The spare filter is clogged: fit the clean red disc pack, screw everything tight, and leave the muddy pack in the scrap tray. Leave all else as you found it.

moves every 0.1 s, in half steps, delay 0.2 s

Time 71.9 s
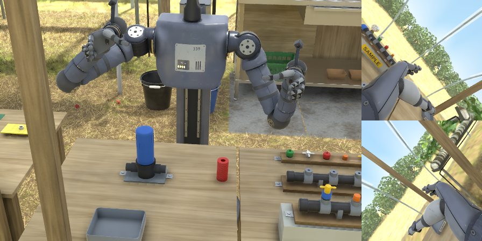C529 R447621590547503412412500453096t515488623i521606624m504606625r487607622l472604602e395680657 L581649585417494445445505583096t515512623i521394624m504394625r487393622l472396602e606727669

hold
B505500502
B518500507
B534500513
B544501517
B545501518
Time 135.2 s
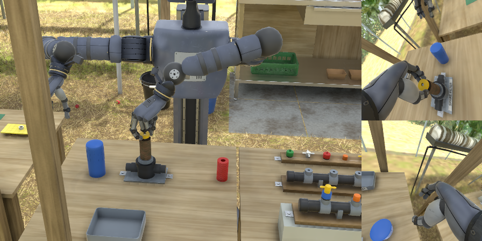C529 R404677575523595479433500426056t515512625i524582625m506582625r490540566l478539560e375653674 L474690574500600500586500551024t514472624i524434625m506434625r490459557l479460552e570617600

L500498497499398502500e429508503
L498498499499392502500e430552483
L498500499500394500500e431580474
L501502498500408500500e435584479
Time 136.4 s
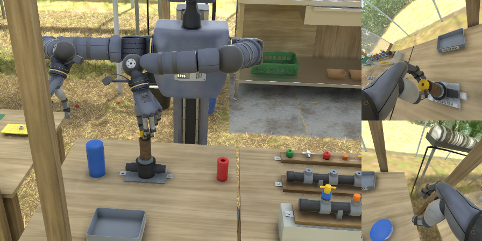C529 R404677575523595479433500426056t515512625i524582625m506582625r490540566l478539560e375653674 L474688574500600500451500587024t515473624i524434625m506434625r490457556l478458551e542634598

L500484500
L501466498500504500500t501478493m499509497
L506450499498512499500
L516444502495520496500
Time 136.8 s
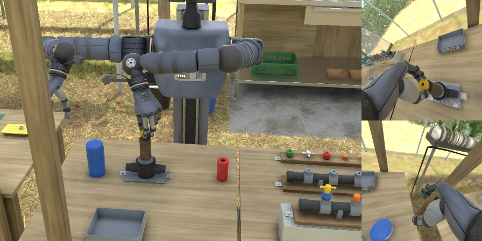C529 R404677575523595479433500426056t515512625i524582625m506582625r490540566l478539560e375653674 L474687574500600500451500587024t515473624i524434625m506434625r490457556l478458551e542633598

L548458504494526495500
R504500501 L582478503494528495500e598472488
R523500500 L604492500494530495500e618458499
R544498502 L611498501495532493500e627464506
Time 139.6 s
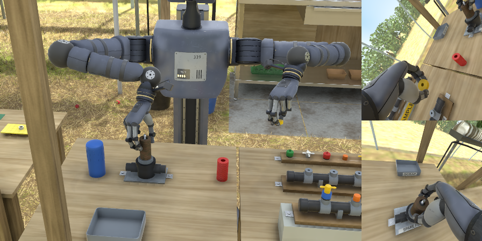C529 R474699574523595479433500426042t515519624i524575626m506575625r490540566l479539560e403638618 L582677575504596471564520574024t515472624i523434625m505434625r490457556l478458551e651653661

Rt501512497i499496499m500496498r500501498l500500498
Rt502521494i499493497m499492496r500500497l500500497
Rt502522493i499490497m499490496
Rt502523494i499488497m499487496r500500497l501500497
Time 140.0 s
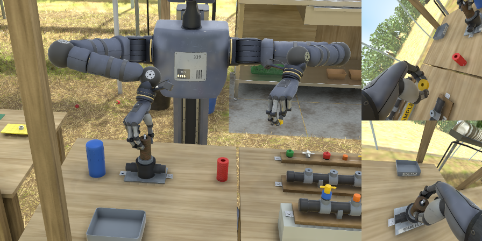C529 R474699574523595479433500426033t515522625i524569626m507570626r490540566l479539559e403638618 L582677575504596471564520574024t515472624i523434625m505434625r490457556l478458551e651653661

Rr500500497
Rt501522494l501501498 Lt500479493i499510497
Rr500500497l500500498
hold
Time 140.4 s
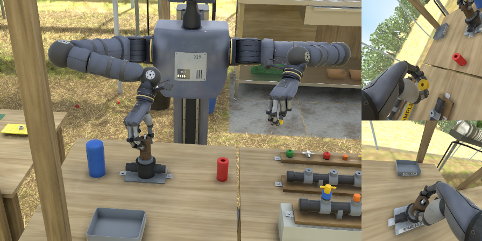C529 R474699574523595479433500426030t516524624i524568625m506570625r490540562l479539556e403638618 L582677575504596471564520574024t515472624i523434625m505434625r490457556l478458551e651653661

R500496500i498489497r500501497l500500498
R500480500
R500458500
R500432500r499501498l500501499 Lt503479493
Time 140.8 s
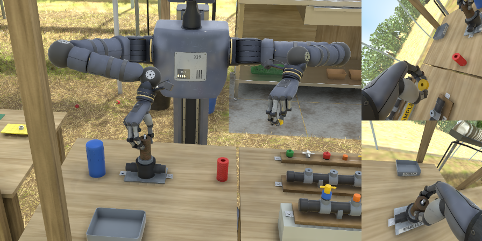C529 R474698574523595479433500426030t515524624i524568625m506570625r491540559l479539553e403638618 L582677575504596471564520574023t513472624i524434625m505433625r490457556l478458551e651653661

R499412502
R499404502e498452522
R500410497e502454520
R497434485500502500500r500502499l500501499
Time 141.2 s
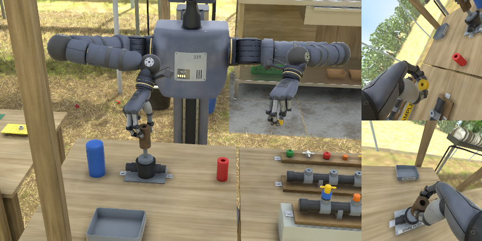C529 R474685574523595479433500426030t515524624i524568625m506570625r490541557l479540552e402632621 L582677575504596471564520574023t513472624i524434625m505433625r490457556l478458551e651653661

R493464469500504500500
R487494439500506500500
R480518413500506500500
R475532399500506500500e513522477
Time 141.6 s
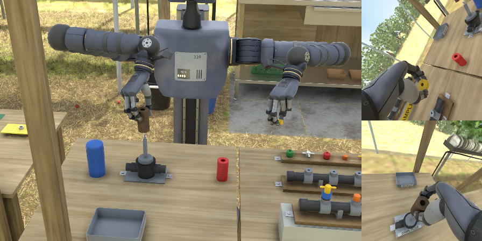C529 R473670571523595479431500427030t515524624i524568625m506570625r490543556l478541551e403626623 L582677575504596471564520574023t513472624i524434625m505433625r490457556l478458551e651653661

R475536396e517522475
R476538397497504500500e522524472 Lt504479493i498511497
R476540397497506500500e528526468
R476542397499506502500e532528466
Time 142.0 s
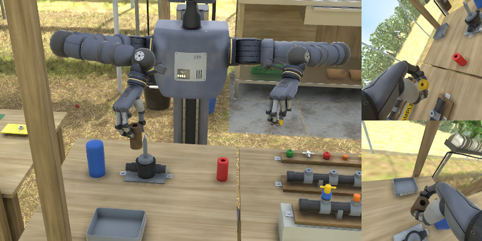C529 R468676550522595479429501430030t515524624i524568625m506570625r490543556l478541551e406630618 L582677575504596471564520574023t513472624i524434625m505433625r490457556l478458551e651653661

R476544397500506500500e536532464
R477548400498506499500e541532464
R477552406497506500500e546532465
R481556417497506500500
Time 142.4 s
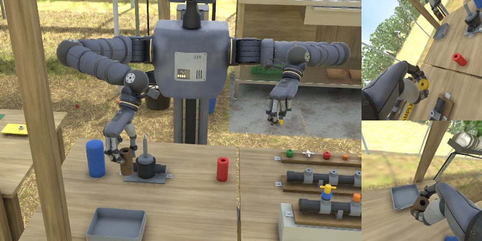C529 R463685528521595478426501433030t515524624i524568625m506570625r490543556l478541551e413636611 L582677575504596471564520574023t515472624i524434625m505434625r490457556l478458551e651653661

R484556429497506500500
R488548450
R493534469499504502500
R497518488
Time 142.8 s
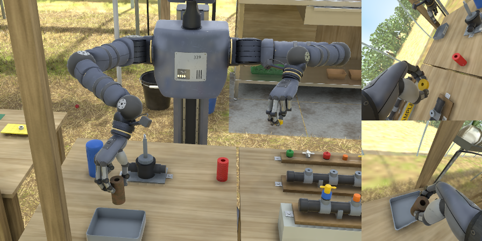C529 R459696509520595477423501436030t515524624i524568625m506570625r490543556l478541551e423644604 L582677575504596471564520574023t515472624i524434625m505434625r490457556l478458551e651653661

Lt501480493m501510496
hold
hold
R500516500
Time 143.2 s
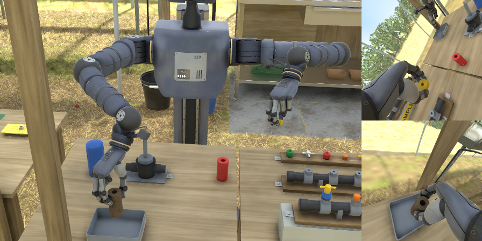C529 R458701505519595476422500438030t515524624i524568625m506570625r490543556l478541551e426647602 L582677575504596471564520574023t515472624i524434625m506434625r490457556l478458551e651653661

R500534500
R500550500
R500554500e504520498
R500546500
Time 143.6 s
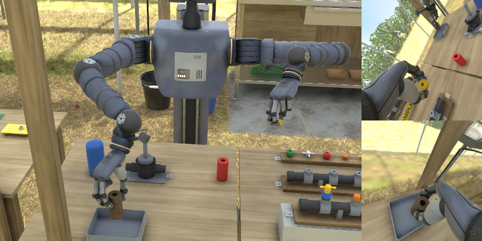C529 R458704505519595476422500437030t515524624i524568625m506570625r490543556l478541551e426649601 L582677575504596471564520574024t515472624i524434625m507434625r490457556l478458551e651653661

R500528500
R500520503
R500518503t500517496i499492498m500491497
R500510500t500506499i500497499m500497499
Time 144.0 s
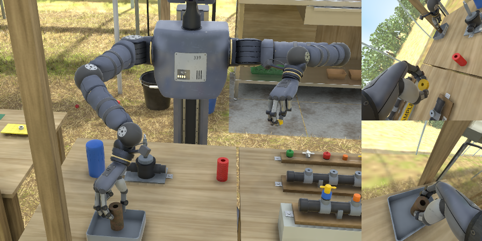C529 R458714505519595476422500438030t515524624i524568625m506570625r490543556l478541551e427653601 L582677575504596471564520574024t515472624i524434625m507434625r490457556l478458551e651653661

Rt500499500i500501500m500501500
Rt500498500i500502500m500502500
Rt500497500i500503500m500503500
Rt500496500i500504500m500504500
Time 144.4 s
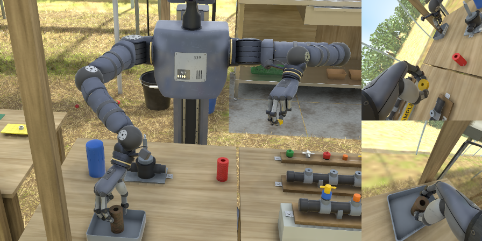C529 R458716505519595476422500438033t515522625i524569625m506571626r490543556l478541551e427654601 L582677575504596471564520574024t515472624i524434625m507434625r490457556l478458551e651653661

Rt500493500i500508500m500507500r500498504l500499504
Rt500495500r500499504l500499503
Ri500504500r500498507l501498506
Rr500500504l500499503 Lt503479494
Rr500500504l500500503
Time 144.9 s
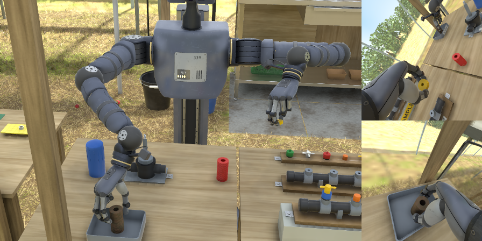C529 R458716505519595476422500438046t515516625i524577625m506578626r490542559l478541553e427655601 L582677575504596471564520574024t515472624i524434625m507434625r490457556l478458551e651653661

Rr500500502l500500502
Rr500500502
hold
Rr500500501l501500501
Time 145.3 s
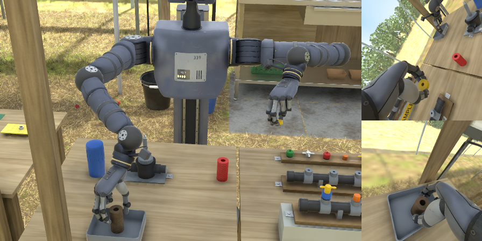C529 R458716505519595476422500438048t515515624i524578625m506579626r490541564l478540557e427654601 L582677575504596471564520574024t515472624i524434625m507434625r490457556l478458551e651653661

R500498500t500496500i500504500m500504500r500499501l501500501
R500482500
R500460500r500499501l500500501
R499440502500496500500
R502432504500492500500t500498500i500502500m500501500
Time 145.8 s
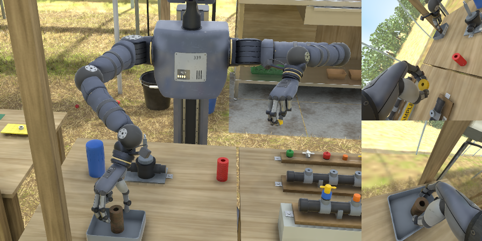C529 R458714505519595476422500438054t515512624i524581625m506582626r490540565l479539559e427654601 L582677575504596471564520574024t515472624i524434625m507434625r490457556l478458551e651653661

R519438518500486500500e480464512
R541452535500480500500t500499500e479462514
R560470553500482500500
R573486565500484500500
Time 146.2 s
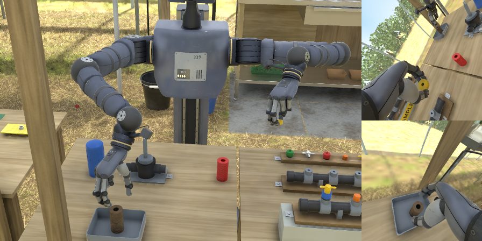C529 R460702507520595477426500433057t515511624i524583625m506583626r490540566l478539560e424647602 L582677575504596471564520574024t515472624i524434625m507434625r490457556l478458551e651653661

R581494569501484498500
R581498569501484498500
R582500570500482500500e510486497
R581498571500482500500e512484497
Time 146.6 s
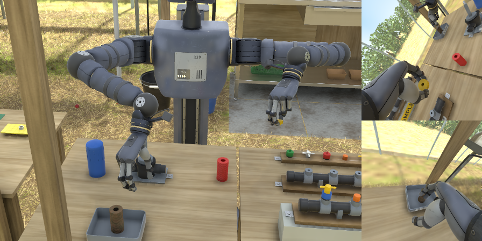C529 R477698522524595480436500423058t515510624i524583625m506583626r490540566l478539560e421643604 L582677575504596471564520574024t515472624i524434625m507434625r490457556l478458551e651653661

R581498571501482498500e517486495
R581500569503482500500
R581500569502482501500
R581500569500482500500
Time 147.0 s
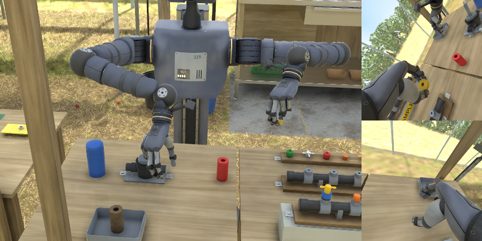C529 R495697537526595483447500415058t515510624i524583625m506583626r490540566l478539560e424640604 L582677575504596471564520574024t515472624i524434625m507434625r490457556l478458551e651653661

R581500569501484498500
R582504570501486498500e550494486
R582508570500484500500e554492486
R579512567500484500500e554500486
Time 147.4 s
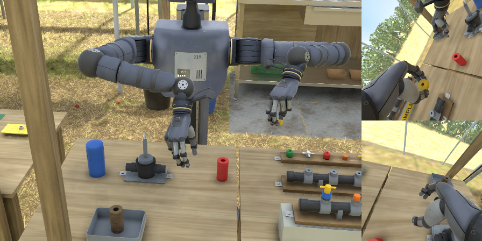C529 R513697553528595487458500409058t515510624i524583625m506583626r490540566l478539560e431639601 L582677575504596471564520574024t515472624i524434625m507434625r490457556l478458551e651653661

R570516560500484500500e550506488
R559520549500484500500e543508491
R541520535501486498500
R527516521501490498500
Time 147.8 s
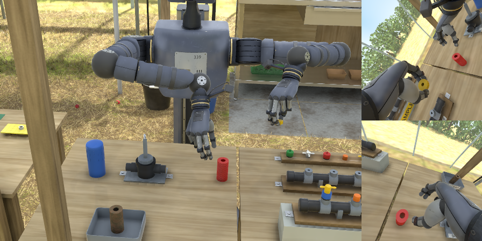C529 R530700566529595490469499405058t515510624i524583625m506583626r490540566l478539560e443639598 L582677575504596471564520574024t515472624i524434625m507434625r490457556l478458551e651653661

R513510510
hold
Lt501479493m499509497
hold
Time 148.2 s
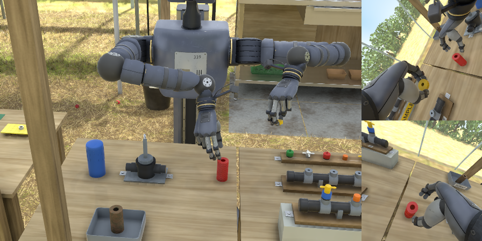C529 R535703571530595492475500403058t515510624i524583625m506583626r490540566l478539560e448641597 L582677575504596471564520574024t515472624i524434625m507434625r490457556l478458551e651653661

R500502500
R504516498
R510532497t500503500i500497500m500497500
R515546497t500505500
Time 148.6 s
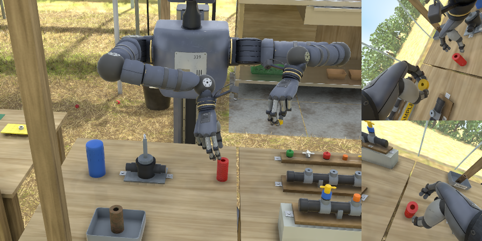C529 R535704570530595492475500403058t515510624i524583625m506583626r490540566l478539560e448641597 L582677575504596471564520574024t515472624i524434625m506434625r490457556l478458551e651653661

R517552495t500503500e522528495
R514546496t500506499i500497500m500497499l500500499e521522496
R510534497t500499500i500499500m501500500l501500500
R504516501
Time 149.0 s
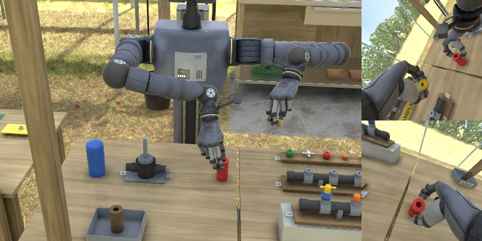C529 R538713570530595492475500403052t515514625i524581625m506581626r490540566l478539560e451647596 L582677575504596471564520574024t515472624i524434625m506433625r490457556l478458551e651653661

Ri500501500m500501500
Rt500499500
R500500500t500504500i500496500m500495500
Rt500512500i500488500m500488500
Rt500512500i500488500m500488500
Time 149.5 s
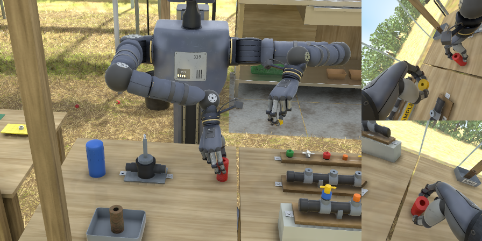C529 R539717570530595492475500403052t515513624i524580625m506580625r490540566l479539560e453649596 L582677575504596471564520574024t515472624i524434625m506433625r490457556l478458551e651653661

Rt500511500i500488500m500488500
Rt500501500i500495500m500500499
Rt501506498i499498499m500498498
Rt501513497i499497499m500496498r500500497l500500498
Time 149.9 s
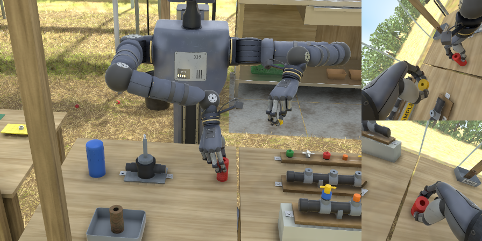C529 R539717569530595492475500403033t515522625i524569626m506570626r490540566l479539560e453649596 L582677575504596471564520574024t515472624i524434625m506433625r490457556l478458551e651653661

Rt501516496i499495498m500493498
Rt501512498i499495499m500494499r500500497l500500497
Ri499493499m500493499r500500497l501500497
Ri499494499r500500497
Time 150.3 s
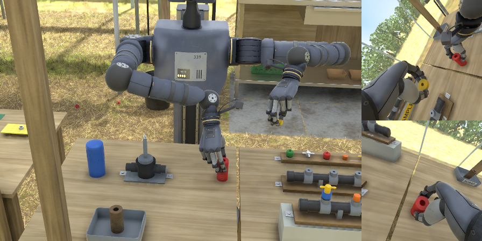C529 R539717569530595492475500403032t515523624i524569625m506570625r490540565l479539559e453649596 L582677575504596471564520574024t515472624i524434625m506433625r490457556l478458551e651653661

Rr500500497l501501498
Rt500513497r500500497l500500498
R500498500
R500482500500502500500r500501497l500500498
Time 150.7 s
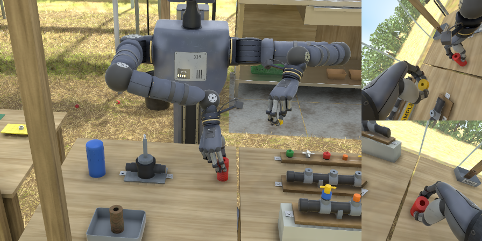C529 R539717570530595492475500403031t515522624i524568626m506569626r490540561l479539555e453649596 L582677575504596471564520574024t515472624i524434625m506433625r490457556l478458551e651653661

R497462500500508500500
R480438502500514500500
R463422504500516500500r499501499l500501499e475450509
R442420505500516500500m500493497e459446513
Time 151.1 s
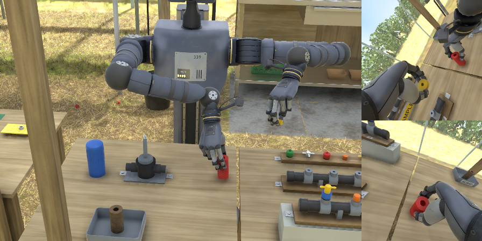C529 R539715569530595492473500404031t515523624i524568626m506569626r490540558l479540553e453647596 L582677575504596471564520574024t515472624i524434625m506433625r490457556l478458551e651653661

R428424504500516500500t501515497i499493498r500501499l500501499e441454517
R419430505502516501500t501517496i499492498m499492497r500501499l500501499e433460521
R415434507502516501500t501518496r500502499e429462526
R414436506500514500500e427464532
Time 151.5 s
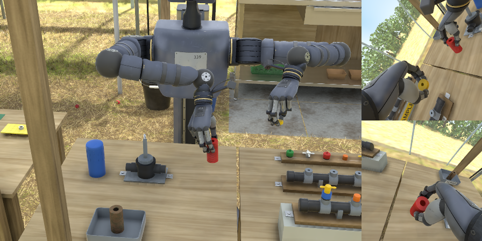C529 R528697570529595487461500408031t515523624i524568626m507569625r490541557l478541552e444637598 L582677575504596471564520574024t515472624i524434625m506433625r490457556l478458551e651653661

R414436506500514500500m500492497
R411440506502514501500
R408446507502514501500
R405454507500516500500e427484547
